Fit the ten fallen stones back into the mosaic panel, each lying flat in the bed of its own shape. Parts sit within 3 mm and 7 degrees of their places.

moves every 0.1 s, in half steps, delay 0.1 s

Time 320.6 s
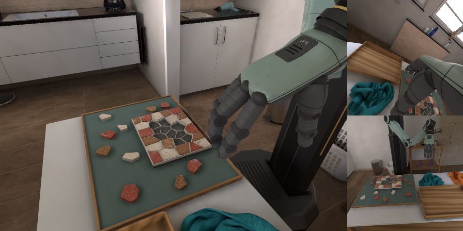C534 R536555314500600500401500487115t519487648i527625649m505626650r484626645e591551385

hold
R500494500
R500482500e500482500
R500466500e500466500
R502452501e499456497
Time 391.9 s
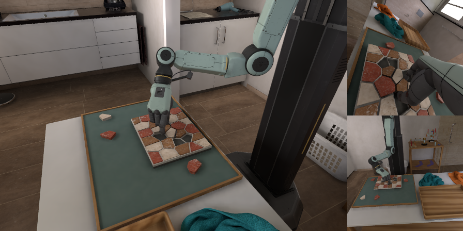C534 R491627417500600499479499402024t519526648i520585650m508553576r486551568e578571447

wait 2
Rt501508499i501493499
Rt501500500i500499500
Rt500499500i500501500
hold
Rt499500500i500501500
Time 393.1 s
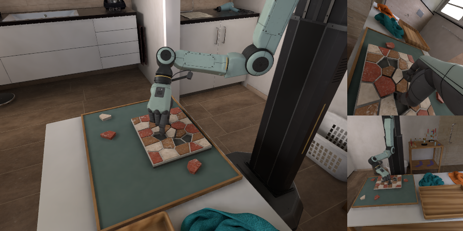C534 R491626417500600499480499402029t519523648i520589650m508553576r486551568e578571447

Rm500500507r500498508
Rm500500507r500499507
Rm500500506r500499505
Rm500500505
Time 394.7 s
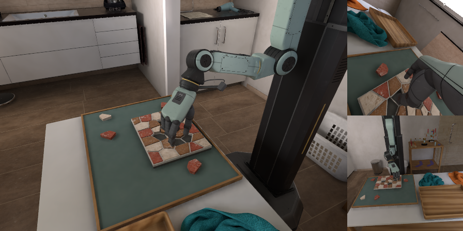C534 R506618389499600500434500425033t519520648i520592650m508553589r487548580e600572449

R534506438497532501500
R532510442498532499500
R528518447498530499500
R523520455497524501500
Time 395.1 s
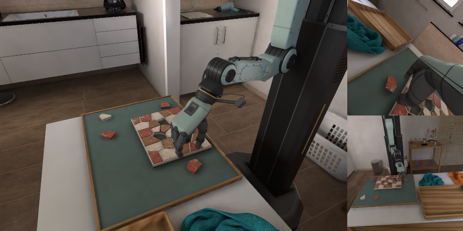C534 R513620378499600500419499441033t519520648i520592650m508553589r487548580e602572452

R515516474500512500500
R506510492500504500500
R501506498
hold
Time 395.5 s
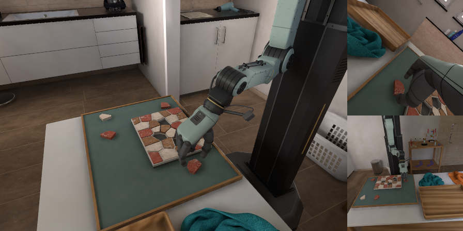C534 R516623371498600500413499451033t519520648i520592650m508553589r487548580e600572453

hold
hold
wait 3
R501508503500502500500
R502518505498504499500
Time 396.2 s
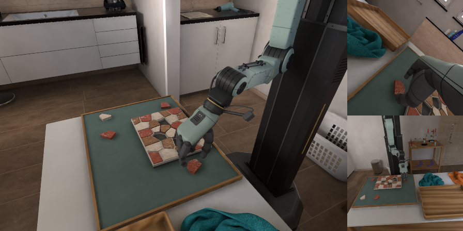C534 R516623371499600500413499451033t519520648i520592650m508553589r487548580e600572453

R501522503
R500522500
R500518500
R500510500
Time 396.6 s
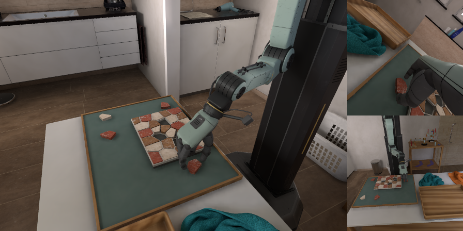C534 R516628372499600499412499452033t519520648i520592650m508553589r487548580e601572453

hold
hold
R500500500
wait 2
R500500500
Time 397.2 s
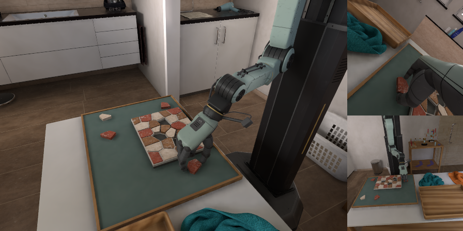C534 R516629372499600499412499452033t519520648i520592650m508553589r487548580e601572453

Rt500502500i500498500
Rt500506500i500495500
hold
Rt500504500i500495500
Rt500503500i500495500
Rt500501500i500498500
Rt501507499i501493499m500500498r500500498
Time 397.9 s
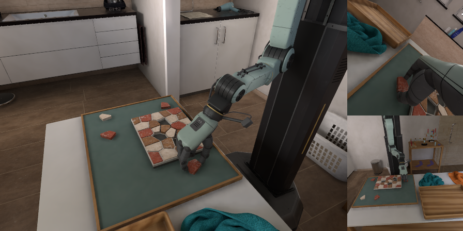C534 R516629372499600499412499452026t519525649i520587650m508553589r487548580e601572453

Rt501513498i502488498m500500496r500500496
R500498500t501515497i502486497
R500486500t501516497i502484497m500500496r500500496
R499472502501504498500m500500496r500500497
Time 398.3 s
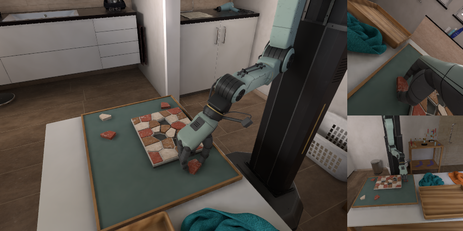C534 R516629372499600499412499452024t520526648i520585650m508553585r487548576e601572453

R490464513501518498500m500500496r500500497
R479462526500534500500m500500496r500501497
R467472538502550501500
R462482545502562501500m500500497r500501497
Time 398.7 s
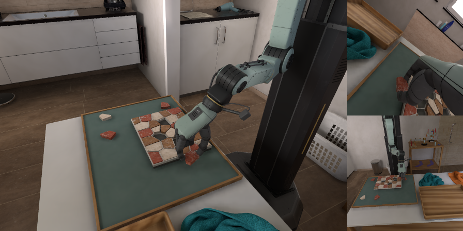C534 R513621376499600499405499469024t519526649i520585650m508553580r487549572e600572453

R459488548502566501500m500500497r500501497
R459492548502568501500
R459496548502568501500m500501498r500501498
R458498550502566501500
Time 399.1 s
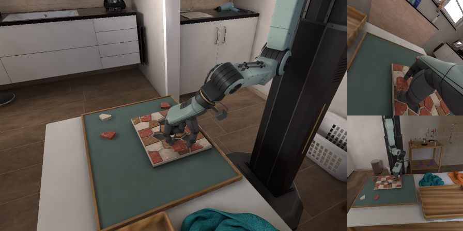C534 R504619387499600499402499520024t519526649i520585650m508553577r486550568e596572448

R458500550503568499500
R458504550503568499500
R458506550502566501500
R459508546502564501500
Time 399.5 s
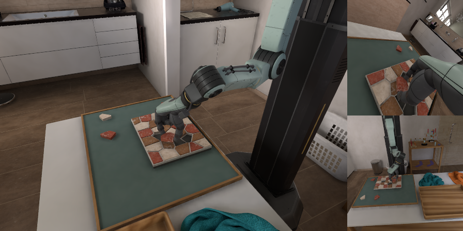C534 R495619398500600500424500565024t519526649i520585650m508554576r486551567e586572439

R466508540503554499500
R474510531503540499500
R484510517502524501500
R492510508502512501500
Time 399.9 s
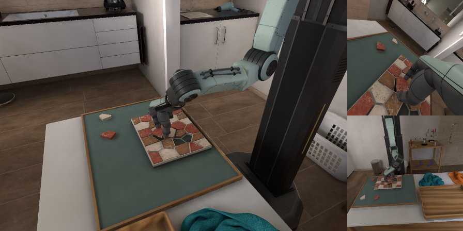C534 R488622405500600501453499588024t519526649i520585650m508554576r486551567e576569432

R498506504500506500500
R499500502500502500500
hold
R500500500
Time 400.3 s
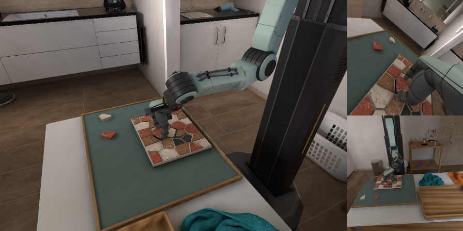C534 R488623406500600501457499590024t519526649i520585650m508554576r486551567e574569431

hold
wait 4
R501502498500502500500
R503504499
R501506498
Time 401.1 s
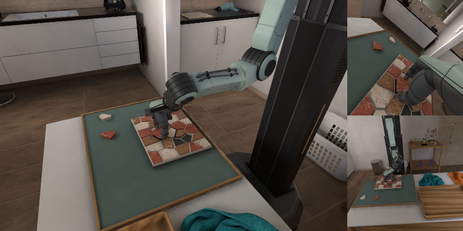C534 R488623406500600501457499590024t519526649i520585650m508554576r486551567e574569431

R500506500
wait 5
Rt501508499i501492499
Rt499500500i500499500
Rt500499500i500501500
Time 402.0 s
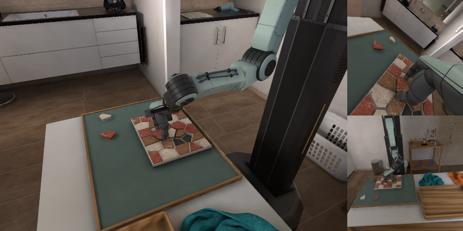C534 R488624406500600501457499590024t519526649i520585650m508554576r486551567e574569431

hold
Rt500499500i500501500
Ri500501500
Rt500496500i500504500
